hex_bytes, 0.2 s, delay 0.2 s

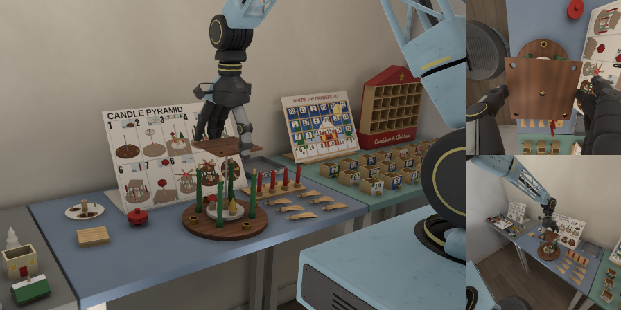R -6 311 1085, -1 100 1, -56 -1 83, 124, tips 0 -77 176, 30 98 175, 0 71 179, -30 94 177. Camera 534, 1 30 95, 100 -3 0

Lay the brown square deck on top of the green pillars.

80880A8667E780C7F1488800800800800800800800800800800800800
